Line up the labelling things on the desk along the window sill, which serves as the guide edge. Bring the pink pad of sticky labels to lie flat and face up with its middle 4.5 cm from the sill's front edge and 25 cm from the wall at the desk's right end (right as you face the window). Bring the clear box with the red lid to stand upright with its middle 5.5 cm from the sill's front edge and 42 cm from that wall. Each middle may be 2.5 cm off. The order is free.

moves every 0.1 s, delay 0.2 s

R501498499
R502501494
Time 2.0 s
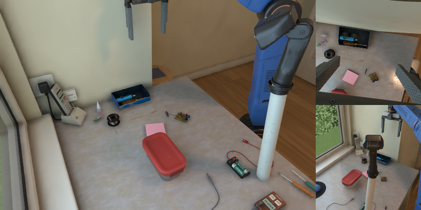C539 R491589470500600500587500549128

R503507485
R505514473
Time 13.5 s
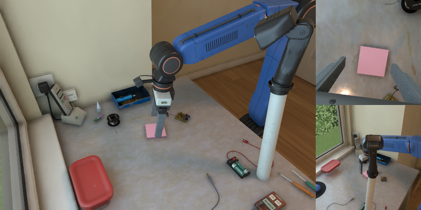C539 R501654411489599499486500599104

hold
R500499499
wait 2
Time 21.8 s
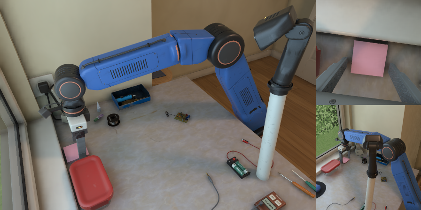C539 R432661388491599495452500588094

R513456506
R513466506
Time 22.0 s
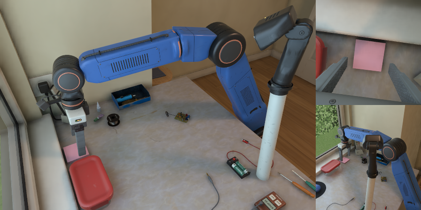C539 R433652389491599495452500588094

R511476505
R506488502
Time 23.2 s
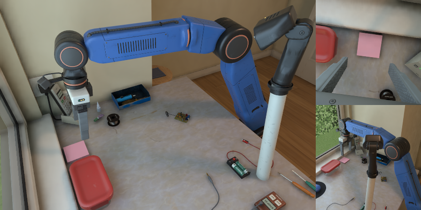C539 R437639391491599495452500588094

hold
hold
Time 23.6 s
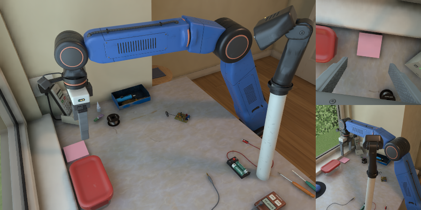C539 R437639391491599495452500588094

done
